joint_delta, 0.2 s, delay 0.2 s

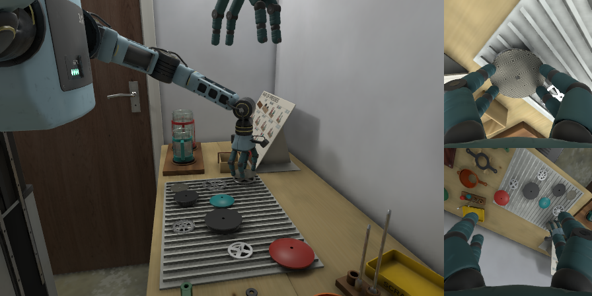R joints 130 18 -102 86 -53 94 126, 431 -27 1232, 0 0 -100, -50 87 0, 110, tips 19 -63 131, 19 63 131, -19 63 131, -19 -63 131. L joints 68 45 -95 70 -98 65 -108, 524 310 811, 0 0 -100, -71 -70 0, 59, tips 19 37 131, 19 -38 131, -19 -38 131, -19 36 131. Torso joints 760. Base. Camera 284 -582 1201, 17 93 -32, 98 -18 -1

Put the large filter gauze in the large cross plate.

R500500500500500500500499i500500500m500500500r500500500 L492489499475499490488485t500491499i500514498m500515498r500487498 B500500500
